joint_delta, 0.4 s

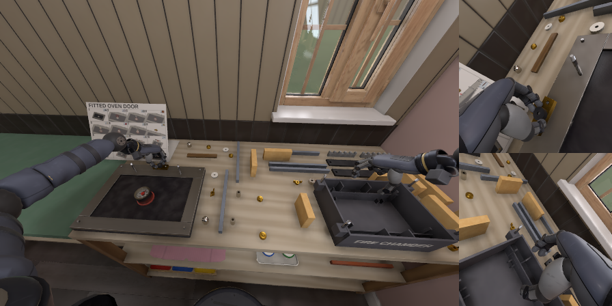R joints 53 81 -49 101 97 -61 -20, 508 -401 185, 0 0 -100, 82 57 0, 63, tips 15 8 124, 23 86 126, 6 86 125, -10 40 66, -21 39 60. L joints 59 65 -68 76 96 -46 -28, 596 427 59, 0 0 -100, -87 49 0, 20, tips 15 -30 124, 24 -66 126, 6 -64 126, -10 -41 66, -21 -39 60. Torso joints 661. Base. Head 8 42. Camera 133 12 599, 73 11 -67, 14 -99 0

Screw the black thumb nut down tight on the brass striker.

R499503500502502502499501t500500500m500500500r500500500l500500500 L516416556322635294094480t503467485i497522492m499519492r500500497l500500497 B500500500
